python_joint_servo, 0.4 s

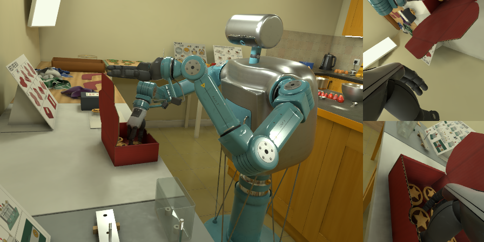R joints 71 26 -57 98 56 -72 9, 567 -45 24, 0 0 -100, 64 77 0, 33, tips 15 14 124, 15 80 126, 7 44 65. L joints 71 31 -27 110 45 -55 -80, 680 153 330, 100 6 0, -6 99 14, 45, tips 15 -17 124, 21 -77 125, 4 -77 125. Torso joints 188. Base. Camera 784 923 458, -36 -88 -31, -93 35 10
right.servo_j([1.234, 0.454, -1.000, 1.711, 0.977, -1.250, 0.150])
right.gripper.move(0.033)
right.move_thumb(0.015, 0.014, 0.124)
right.move_index(0.015, 0.080, 0.126)
right.move_middle(0.007, 0.044, 0.065)
left.servo_j([1.238, 0.539, -0.480, 1.914, 0.782, -0.968, -1.395])
left.gripper.move(0.045)
left.move_thumb(0.015, -0.017, 0.124)
left.move_index(0.021, -0.077, 0.125)
left.move_middle(0.004, -0.077, 0.125)
torso.move(0.188)
base.move(0.000, 0.000, 0.000)

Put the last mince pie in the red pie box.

right.servo_j([1.241, 0.454, -0.997, 1.715, 0.982, -1.258, 0.153])
right.gripper.move(0.040)
right.move_thumb(0.015, 0.010, 0.124)
right.move_index(0.015, 0.084, 0.126)
right.move_middle(0.007, 0.044, 0.074)
left.gripper.move(0.046)
left.move_thumb(0.015, -0.016, 0.124)
